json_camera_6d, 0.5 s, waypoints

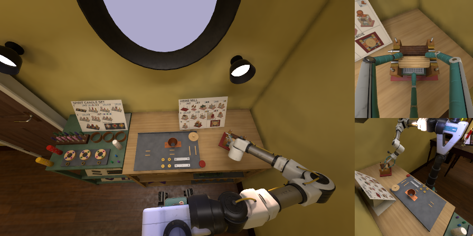R 464 189 1147, 35 -10 93, 56 82 -13, 74, tips 0 -43 199, 38 22 200, -37 22 200. Base. Camera 1183, -1 -54 -84
{"arm": {"position": [0.464, 0.189, 1.147], "rotation": [0.747, -0.567, -0.347, 0.562, 0.818, -0.125], "gripper": 0.074, "thumb": [0.000, -0.043, 0.199], "index": [0.038, 0.022, 0.200], "middle": [-0.037, 0.022, 0.200]}, "base": [0.000, 0.000, 0.000]}

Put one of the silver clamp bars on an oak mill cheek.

{"arm": {"position": [0.350, 0.222, 1.105], "rotation": [0.859, -0.466, -0.212, 0.432, 0.882, -0.187], "gripper": 0.074, "thumb": [0.000, -0.043, 0.199], "index": [0.038, 0.022, 0.200], "middle": [-0.038, 0.022, 0.200]}, "base": [0.000, 0.000, 0.000]}
